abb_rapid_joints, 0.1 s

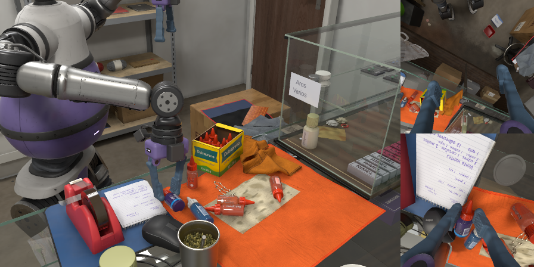R joints 108 50 -121 72 -86 81 -119, 576 -477 39, 1 -22 -97, 67 73 -16, 22. L joints 129 4 -101 75 -51 93 -112, 445 -24 272, 0 0 -100, 0 100 0, 100. Torso joints 259. Camera 806 -1128 564, -20 85 -48, 97 22 -1
T_ROB_R: MoveAbsJ [108.0,50.2,-121.1,71.9,-86.2,80.8,-119.1], vmax, fine, tool0;
T_ROB_R: g_MoveTo 21.8;
T_ROB_L: MoveAbsJ [128.6,4.4,-101.1,75.1,-51.0,93.4,-112.0], vmax, fine, tool0;
T_ROB_L: g_MoveTo 100.0;
Set_torso [259.5];

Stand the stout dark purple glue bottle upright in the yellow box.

T_ROB_R: MoveAbsJ [108.4,51.5,-121.3,73.1,-86.7,80.9,-119.2], vmax, fine, tool0;
T_ROB_R: g_MoveTo 12.5;
